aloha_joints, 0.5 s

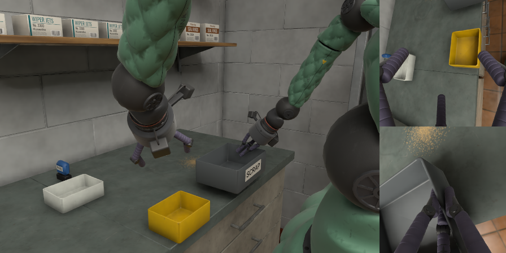R joints 40 -7 66 81 105 14 32, 507 -431 93, 66 0 -75, 1 -100 1, 9. L joints 6 -11 36 120 72 28 38, 442 77 261, 43 -65 -63, -88 -45 -14, 102. Torso joints 326. Camera 17 537 463, 59 -77 -25, -80 -60 0
[0.103, -0.186, 0.629, 2.096, 1.262, 0.480, 0.659, 1.00, 0.695, -0.130, 1.156, 1.413, 1.827, 0.237, 0.555, 0.09, 0.326]

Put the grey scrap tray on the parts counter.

[0.102, -0.185, 0.629, 2.096, 1.262, 0.480, 0.659, 1.00, 0.721, -0.036, 1.017, 1.450, 1.743, 0.258, 0.632, 0.00, 0.326]
